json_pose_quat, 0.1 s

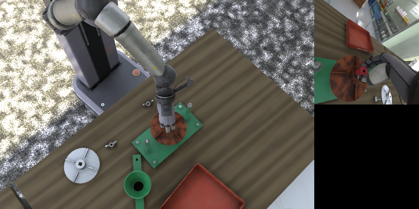R 575 -162 136, 0 0 -100, 72 -70 0, 20, tips 13 22 104, 21 55 105, 5 55 105, -8 34 52. Base. Camera 766 -439 1139, -25 28 -93, 74 67 0
{"arm": {"position": [0.575, -0.162, 0.136], "rotation": [0.001, 0.921, 0.389, -0.002], "gripper": 0.020, "thumb": [0.013, 0.022, 0.104], "index": [0.021, 0.055, 0.105], "middle": [0.005, 0.055, 0.105], "ring": [-0.008, 0.034, 0.052]}, "base": [0.000, 0.000, 0.000]}

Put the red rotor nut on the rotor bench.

{"arm": {"position": [0.574, -0.162, 0.137], "rotation": [0.001, 0.773, 0.635, -0.002], "gripper": 0.005, "thumb": [0.015, 0.041, 0.099], "index": [0.019, 0.046, 0.103], "middle": [0.004, 0.045, 0.101], "ring": [-0.008, 0.034, 0.051]}}
